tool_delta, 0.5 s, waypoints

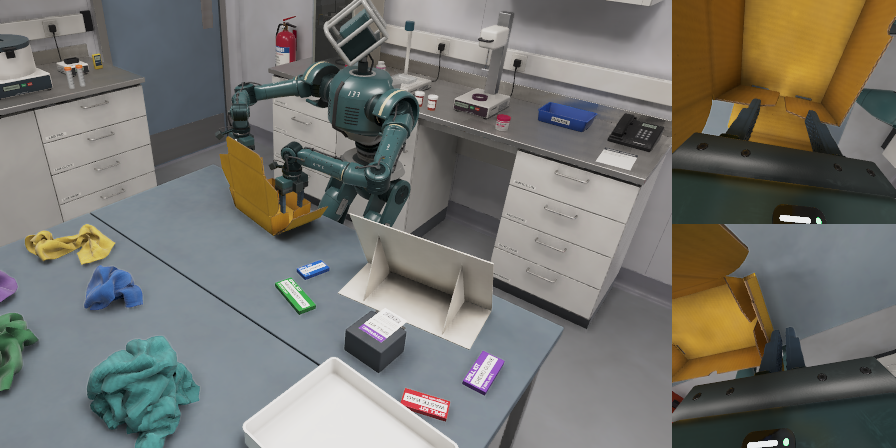R -320 891 1858, 0 100 1, -64 0 77, 7. L -117 939 1628, -1 100 0, 76 1 66, 63. Base. Camera 1028, 2 53 85, 100 -4 0

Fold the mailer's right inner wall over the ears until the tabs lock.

R502454493500500500535 L499499511498500500501 B500500500
